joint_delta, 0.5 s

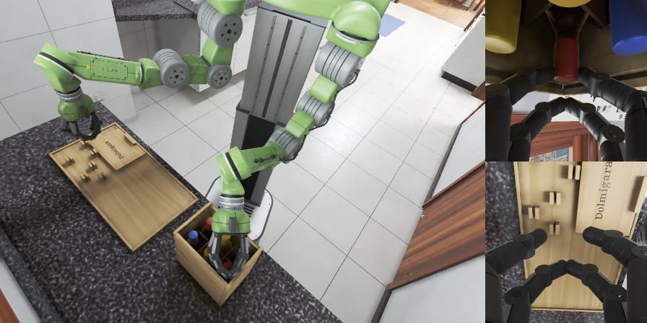R joints 36 3 89 19 122 145 -78, 464 -479 206, 0 0 -100, -96 28 0, 34, tips 18 -26 147, 18 24 147, -18 5 145, -18 -5 144. L joints -21 10 38 74 116 100 96, 686 107 222, 70 31 -65, -40 92 0, 18, tips 18 16 146, 18 -17 146, -18 -5 147, -18 4 146. Torso joints 843. Base. Camera 890 113 874, -63 -11 -77, -34 93 15

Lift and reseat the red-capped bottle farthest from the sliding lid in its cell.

R500500499500500500501501t500500500i500501500m500470480r500530481 L500496487500508481517485t500475488i500534482m500534477r500466476 B500500500
